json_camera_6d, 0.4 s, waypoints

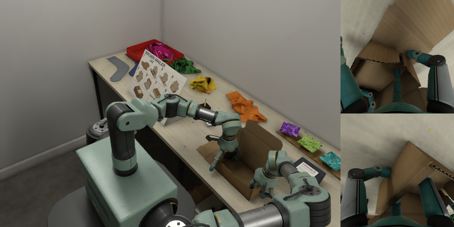R 383 331 1142, -8 64 76, -58 -65 49, 6, tips 0 -23 132, 3 0 133, -7 0 132. L 269 212 1255, 6 74 68, -25 -65 72, 105, tips 0 35 146, 96 -55 128, -31 -18 147. Base. Camera 984, 3 -77 -63
{"right": {"position": [0.383, 0.331, 1.142], "rotation": [-0.810, 0.404, -0.426, -0.582, -0.649, 0.490], "gripper": 0.006, "thumb": [0.000, -0.023, 0.132], "index": [0.003, 0.000, 0.133], "middle": [-0.007, 0.000, 0.132]}, "left": {"position": [0.269, 0.212, 1.255], "rotation": [-0.967, 0.207, -0.146, -0.247, -0.645, 0.723], "gripper": 0.105, "thumb": [0.000, 0.035, 0.146], "index": [0.096, -0.055, 0.128], "middle": [-0.031, -0.018, 0.147]}, "base": [0.000, 0.000, 0.000]}

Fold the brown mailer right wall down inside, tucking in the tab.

{"right": {"position": [0.382, 0.331, 1.142], "rotation": [-0.810, 0.405, -0.424, -0.582, -0.648, 0.491], "gripper": 0.016, "thumb": [0.000, -0.007, 0.122], "index": [-0.020, -0.011, 0.110], "middle": [0.016, -0.009, 0.110]}, "left": {"position": [0.271, 0.169, 1.216], "rotation": [-0.987, 0.147, -0.062, -0.144, -0.649, 0.747], "gripper": 0.105, "thumb": [0.000, 0.035, 0.146], "index": [0.097, -0.055, 0.128], "middle": [-0.030, -0.018, 0.147]}, "base": [0.000, 0.000, -0.001]}
